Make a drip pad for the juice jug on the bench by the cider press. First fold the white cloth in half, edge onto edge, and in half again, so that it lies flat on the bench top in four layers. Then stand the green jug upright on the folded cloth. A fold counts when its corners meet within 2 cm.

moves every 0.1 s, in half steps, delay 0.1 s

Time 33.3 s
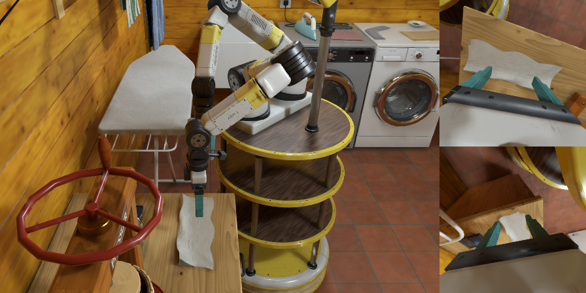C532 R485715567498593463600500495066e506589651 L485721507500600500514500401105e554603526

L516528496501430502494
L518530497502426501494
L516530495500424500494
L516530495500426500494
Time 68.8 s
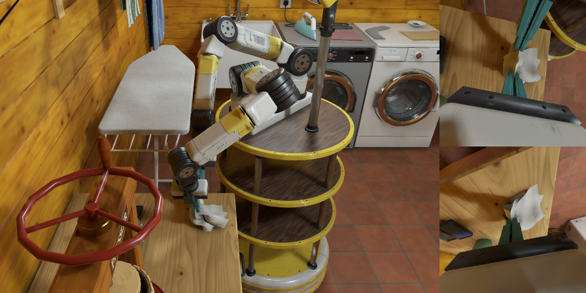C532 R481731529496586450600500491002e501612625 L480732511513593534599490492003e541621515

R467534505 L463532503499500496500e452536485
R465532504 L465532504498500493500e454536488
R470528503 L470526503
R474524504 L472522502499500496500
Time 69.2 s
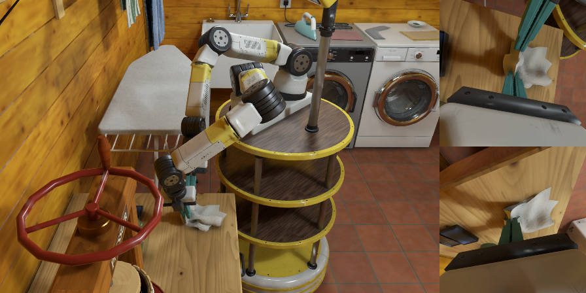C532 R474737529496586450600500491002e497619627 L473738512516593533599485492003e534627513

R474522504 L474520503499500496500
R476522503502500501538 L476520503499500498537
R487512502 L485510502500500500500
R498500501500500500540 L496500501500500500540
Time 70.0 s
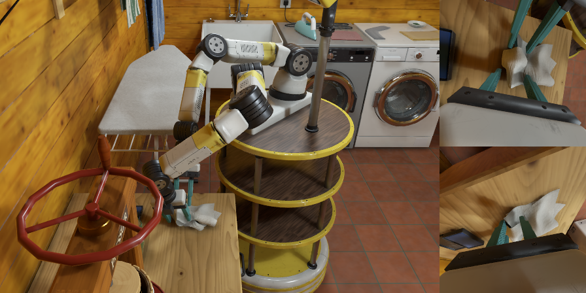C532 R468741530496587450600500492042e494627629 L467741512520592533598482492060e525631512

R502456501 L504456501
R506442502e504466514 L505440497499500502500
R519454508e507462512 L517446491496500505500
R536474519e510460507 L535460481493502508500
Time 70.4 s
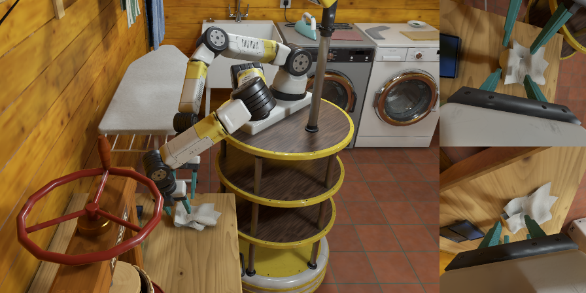C532 R469731530496587450600500491060e495621631 L467732512519593532598483492060e527625513

R552480529e518448503 L552460472492502512500
R563476534e527436502 L565452466489500515500
R567476535e532434497 L568450462486500517500
R563478534e533440495 L563452465487502515500
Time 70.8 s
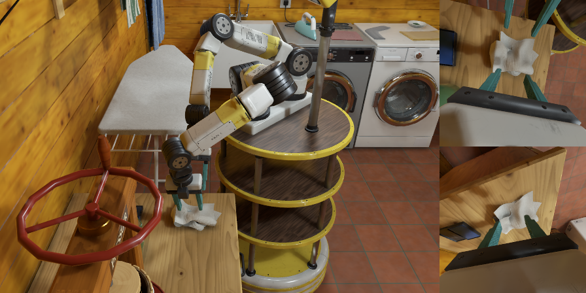C532 R480727537496586450600500491060e499609632 L479722505509597524599492492060e541615517

R550482528e528454496 L551460472490502512500
R538486520e522468496 L537472480493500508500
R520492510e511486499 L522486490496500505500
R507498504e500498500
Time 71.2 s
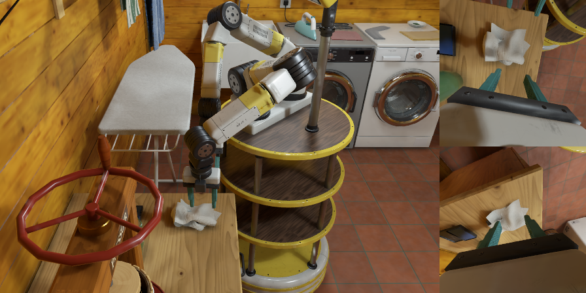C532 R490723542496586450600500491060e506597631 L489715499501598517600500491060e557607524

Re498504501
hold
R502502499500498500489
R505522491502492501500e480532498
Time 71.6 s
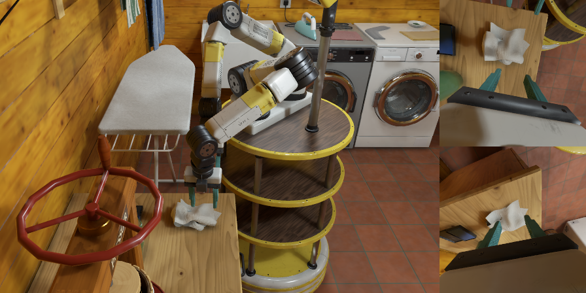C532 R490724542496587450600500492060e506597631 L489715499501598517600500491060e557607524

R506544481502484501476
R506556475502478501500
R506560475504476501491
R505554476502478501500
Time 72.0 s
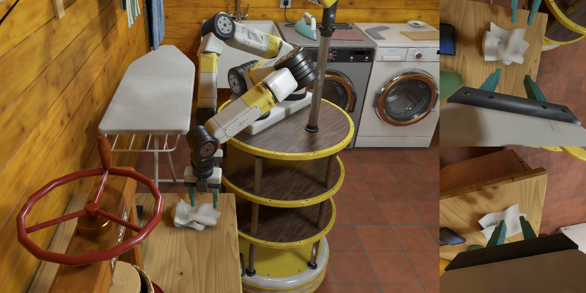C532 R491733538502588452600500505028e500608631 L489715499501598517600500491060e557607524

R505546483502482501500 L502498501
R502534492
R503526497
R502524501
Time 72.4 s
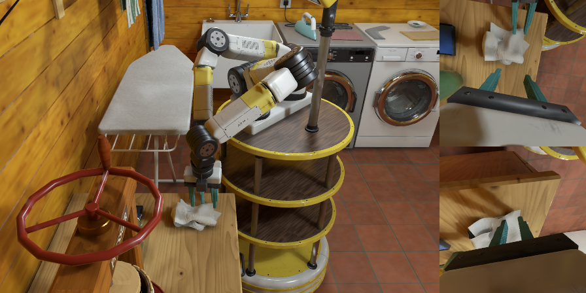C532 R491743535507588454599500515028e495622630 L489715499501598517600500491060e557607524

R502522501
R502512501
R501506502500498500500
hold
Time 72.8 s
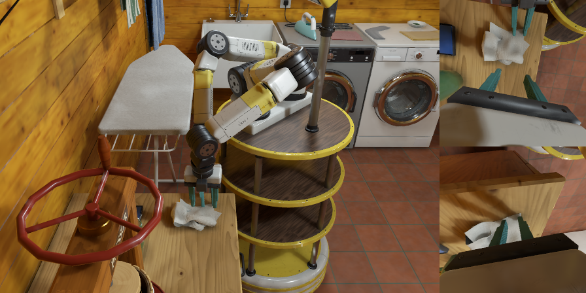C532 R492746534507588453599500515028e495624629 L489715499501598517600500491060e557607524

hold
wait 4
R502506501500502500494
hold
hold
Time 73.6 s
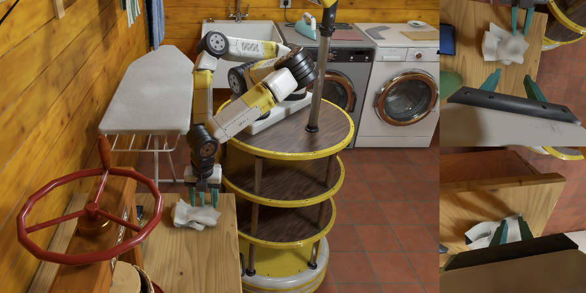C532 R491746534507588453599500515028e494624629 L489715499501598517600500491060e557607524

hold
hold
R503506503502500501494
hold
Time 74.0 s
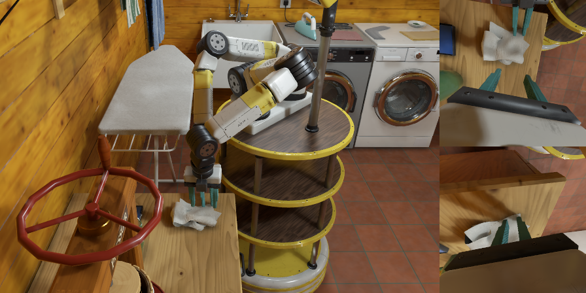C532 R491746534507588453599500515017e495624629 L489715499501598517600500491060e557607524

R503506503501500498494
hold
R505506504500500500497
hold
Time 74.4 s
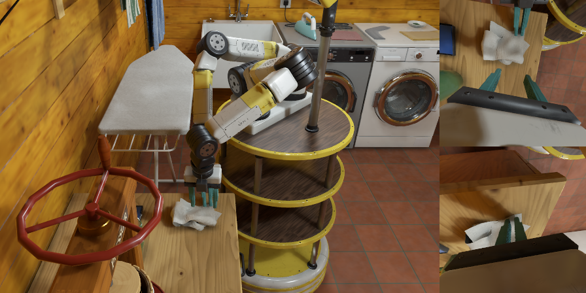C532 R491746534507588453599500515007e494624629 L489715499501598517600500491060e557607524

R506506502502500499497
hold
hold
R503506503500500500500
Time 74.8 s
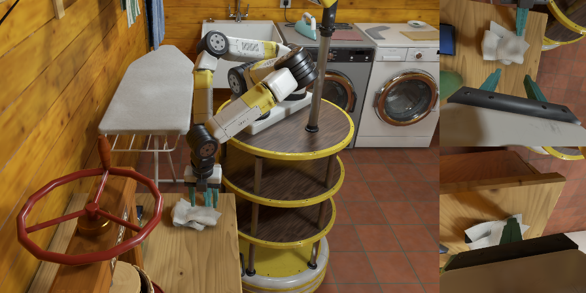C532 R491746534507588454599500516000e494625629 L489715499501598517600500491060e557607524

hold
hold
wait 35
R512506510
R519506519
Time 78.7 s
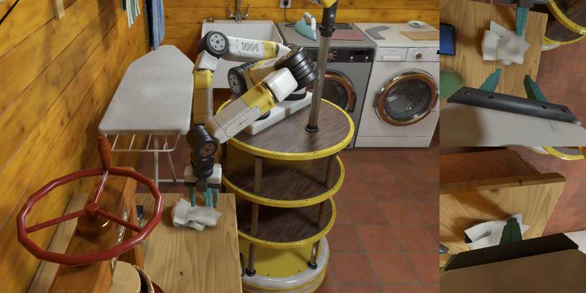C532 R492746535507588453599500516000e495624629 L489715499501598517600500491060e557607524

R525506522
R524506524
R526506525
R525504522
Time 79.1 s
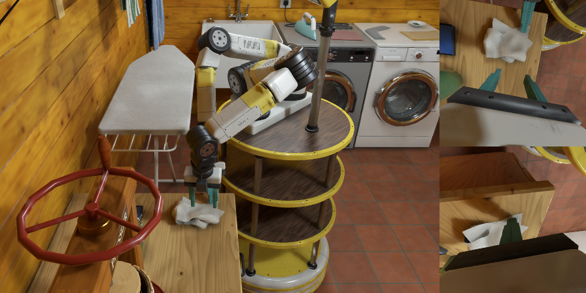C532 R496746539507588453599501515000e497619628 L489715499501598517600500491060e557607524

R515494513
R503482505502498499526
R494476498504494501500
R490476497506490502540
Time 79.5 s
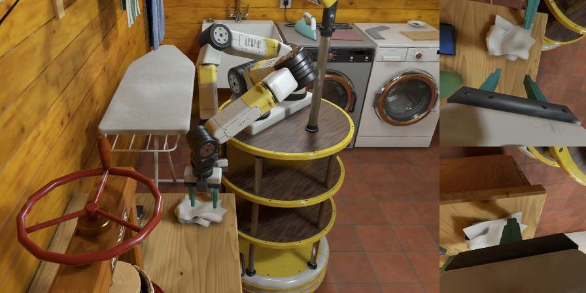C532 R497743540508589455598500518000e497617630 L489715499501598517600500491060e557607524

R490474493506488502540
R491476495506488500540
R495484496504492499534
hold
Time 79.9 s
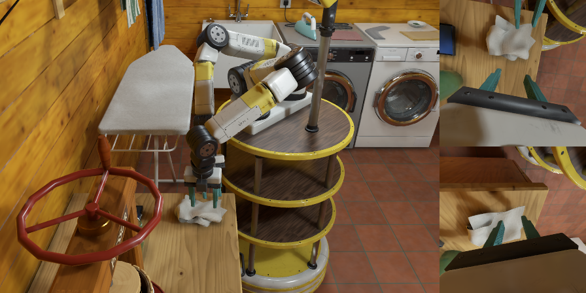C532 R495738539511591459597500525060e494619633 L489715499501598517600500491060e557607524

hold
hold
hold
R502518501499496502500
R500536500499492502500
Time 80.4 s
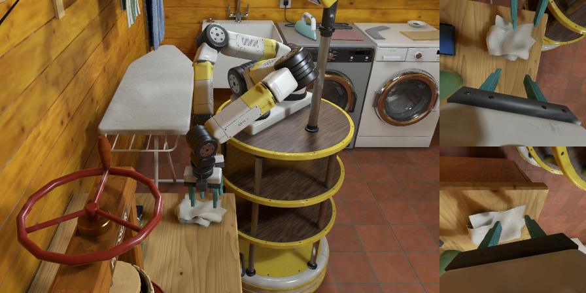C532 R495739539511591459597500526060e494620633 L489715499501598517600500491060e557607524

R500538500500494500500
R500528500
R502514501
R502504501
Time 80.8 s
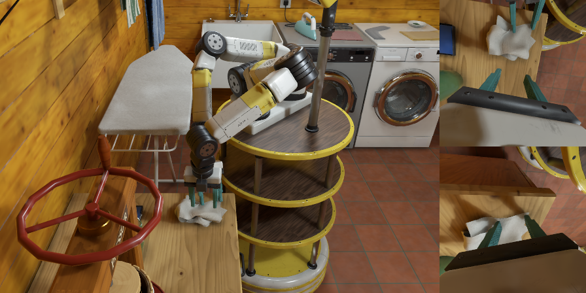C532 R495746539512591459596500529060e493626632 L489715499501598517600500491060e557607524

hold
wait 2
R502504501501500498494
hold
hold
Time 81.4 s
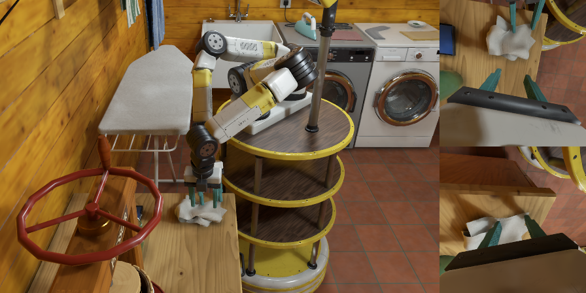C532 R494746539512591459596500529060e493626632 L489715499501598517600500491060e557607524

R501504502500500500500
R503504503500500500494
hold
R504504501501500498494
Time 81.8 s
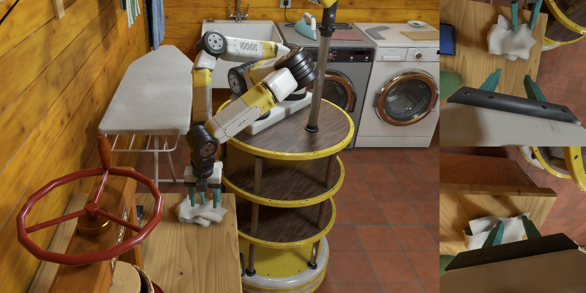C532 R494746539512590459596501529048e493626632 L489715499501598517600500491060e557607524

hold
R506504502502500499494
hold
R504504501500500500494
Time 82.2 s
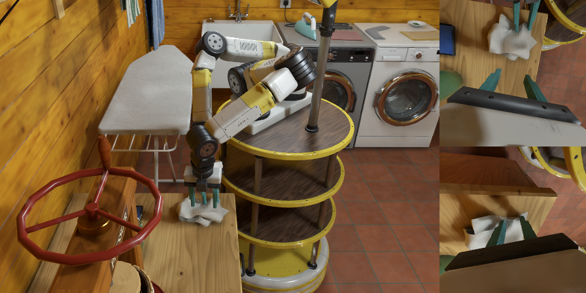C532 R494746539512591459596500529037e493626632 L489715499501598517600500491060e557607524

Re494514505
R503504503501500498494
hold
R503504503501500498494
